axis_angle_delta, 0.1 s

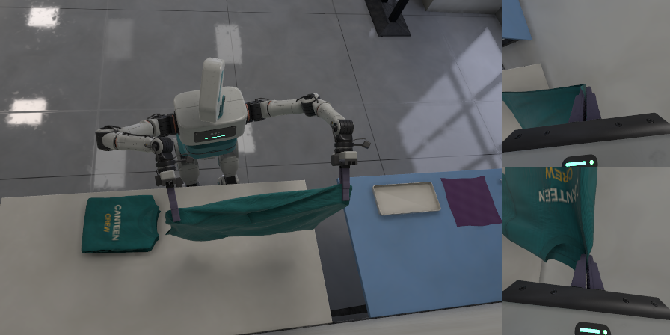R 583 -245 1385, 91 0 -40, 40 0 91, 4. L 661 365 1439, 90 -18 -40, 39 -9 92, 3. Base. Camera 969 -224 2587, -39 22 -90, 26 96 12

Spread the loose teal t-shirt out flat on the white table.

right position: 4.8 -0.7 -1.4; rotation: 0.03 -1.00 0.00 2.4; gripper: 0.0
left position: 3.6 -0.3 -2.9; rotation: -0.08 -0.66 0.75 3.6; gripper: 0.6
base: 0.0 0.0 0.0
